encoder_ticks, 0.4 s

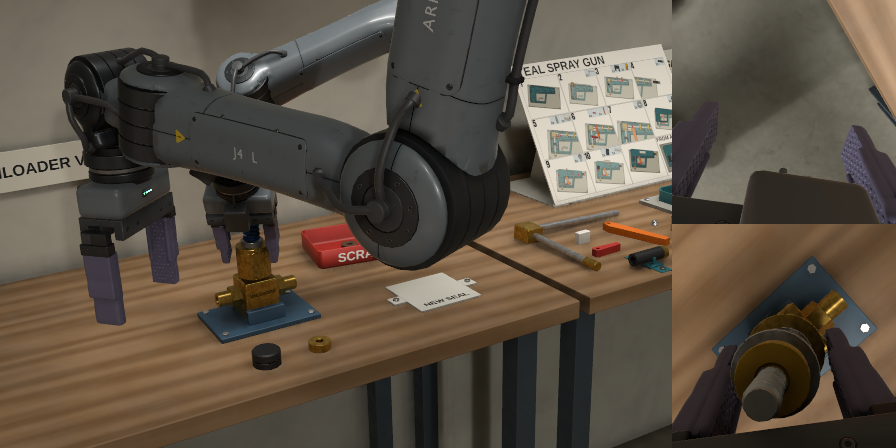R joints 32 25 -48 61 -55 -67 -19, 508 -300 962, 10 -36 -93, -97 -26 -1, 61. L joints 6 -3 -20 95 -4 -102 24, 440 90 1072, 0 0 -100, 0 -100 0, 94. Torso joints 729. Base. Camera -50 794 1421, 34 -88 -33, -94 -34 -5
2415,2329,1502,2738,1425,1282,1837,61,2114,2013,1824,3131,2000,892,2322,94,729,0,0,2048

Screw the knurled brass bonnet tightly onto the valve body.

2490,2535,1180,2944,1638,1558,1389,61,2114,2014,1823,3131,2000,892,2323,94,729,0,0,2048
